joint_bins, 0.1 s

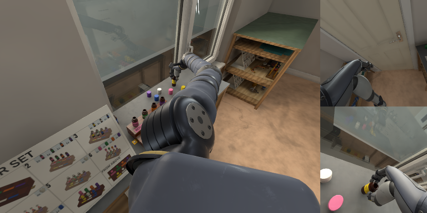R joints 129 113 -132 36 103 -42 -29, 152 -896 59, 0 0 -100, 64 -77 0, 25, tips 15 26 124, 24 66 125, 6 65 125, -10 40 65, -21 39 59. L joints 104 67 -54 113 88 -107 43, 440 320 475, 0 0 -100, -100 0 0, 96, tips 15 12 123, 21 -106 124, 4 -106 125, -13 -107 122, -28 -104 102. Torso joints 712. Base. Head -77 46. Camera 68 -79 624, 16 -68 -72, -97 -22 0

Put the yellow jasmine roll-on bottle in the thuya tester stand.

128 128 128 128 128 128 128 22 127 127 129 128 128 128 128 128 128 128 128 128 128 128 128 128 128 128 128 128 128 128 255 128 128 128 128 128 128 128 128 128 128 128 128 128 128 128 128 128 128 128 128 128
